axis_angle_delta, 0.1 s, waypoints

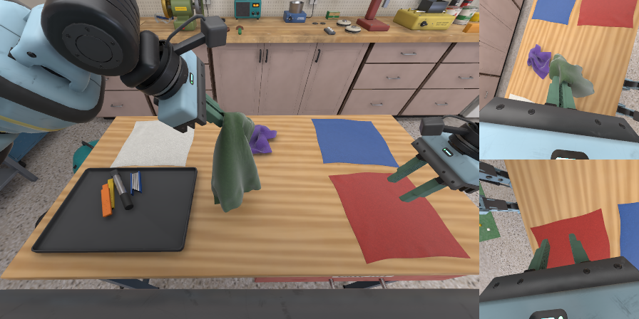R 386 -351 1021, 0 29 -96, 100 -1 0, 39. L 459 36 1147, 37 -47 -80, -92 -8 -38, 3. Base. Head 0 49. Camera 167 0 1361, 66 0 -75, 0 -100 0

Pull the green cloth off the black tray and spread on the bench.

right position: 0.1 0.1 -0.1; rotation: 0.80 -0.61 0.00 0.9
left position: 0.0 0.1 -0.1; rotation: 0.09 1.00 0.03 0.7; gripper: 0.0
base: 0.0 0.0 0.0
